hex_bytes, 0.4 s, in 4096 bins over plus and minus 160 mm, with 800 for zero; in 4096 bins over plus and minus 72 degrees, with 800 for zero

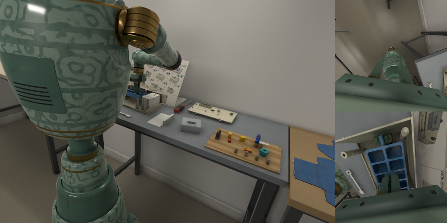R -161 404 1124, -6 99 -10, 56 12 82, 4. L -631 309 1031, 0 100 0, 93 0 38, 38. Base. Camera 1332, 3 42 91, 100 -7 0

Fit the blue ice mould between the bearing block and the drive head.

8027E383A7988067F6FFF800800800800800800A73800800800
